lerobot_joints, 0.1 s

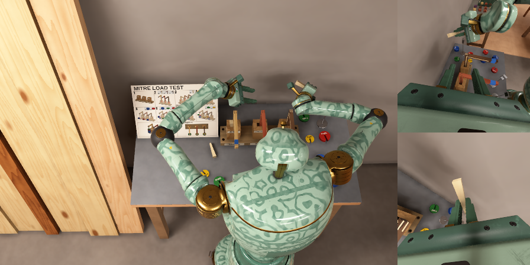R joints 73 59 -79 126 62 -120 -115, 511 -338 321, 70 -45 -55, 25 -57 78, 10. L joints 96 26 -87 90 139 -55 143, 483 -66 416, -3 -82 -57, -97 15 -17, 40. Torso joints 419. Base. Camera -473 352 1961, 48 -9 -87, -26 -97 -5
{"right_j1.pos": 73.3, "right_j2.pos": 59.2, "right_j3.pos": -79.0, "right_j4.pos": 125.6, "right_j5.pos": 62.1, "right_j6.pos": -119.5, "right_j7.pos": -115.3, "right_grip.pos": 9, "left_j1.pos": 96.3, "left_j2.pos": 25.7, "left_j3.pos": -87.2, "left_j4.pos": 89.6, "left_j5.pos": 138.8, "left_j6.pos": -54.6, "left_j7.pos": 142.7, "left_grip.pos": 36, "t1.pos": 418.9, "forward.pos": 0.0, "left.pos": 0.0, "turn_left.pos": 0.0}

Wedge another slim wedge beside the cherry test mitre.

{"right_j1.pos": 70.1, "right_j2.pos": 53.7, "right_j3.pos": -81.0, "right_j4.pos": 131.0, "right_j5.pos": 45.3, "right_j6.pos": -120.2, "right_j7.pos": -107.5, "right_grip.pos": 0, "left_j1.pos": 96.2, "left_j2.pos": 25.7, "left_j3.pos": -87.1, "left_j4.pos": 89.6, "left_j5.pos": 138.9, "left_j6.pos": -54.6, "left_j7.pos": 142.7, "left_grip.pos": 36, "t1.pos": 418.9, "forward.pos": 0.0, "left.pos": 0.0, "turn_left.pos": 0.0}
